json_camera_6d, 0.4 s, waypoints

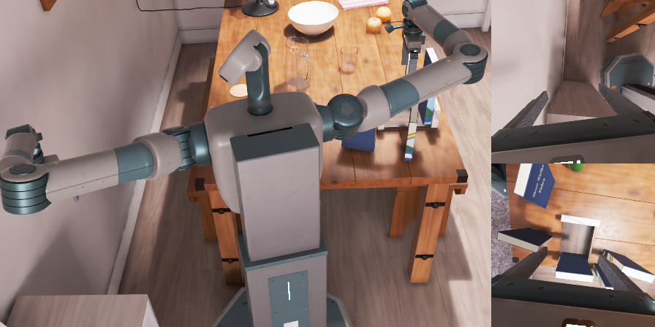R 606 -343 2045, 10 73 67, 6 -68 73, 128. L -599 118 1704, 10 72 68, 97 -21 8, 128. Base. Camera 2169, -9 -74 -67
{"right": {"position": [0.606, -0.343, 2.045], "rotation": [-0.993, 0.034, 0.116, 0.062, -0.679, 0.731], "gripper": 0.128}, "left": {"position": [-0.599, 0.118, 1.704], "rotation": [-0.204, -0.656, 0.727, 0.974, -0.211, 0.082], "gripper": 0.128}, "base": [0.000, 0.000, 0.000]}

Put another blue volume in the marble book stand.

{"right": {"position": [0.442, -0.314, 2.039], "rotation": [-0.994, 0.026, 0.110, 0.065, -0.665, 0.744], "gripper": 0.128}, "left": {"position": [-0.599, 0.118, 1.704], "rotation": [-0.203, -0.656, 0.727, 0.974, -0.211, 0.082], "gripper": 0.128}, "base": [0.000, 0.000, -0.001]}
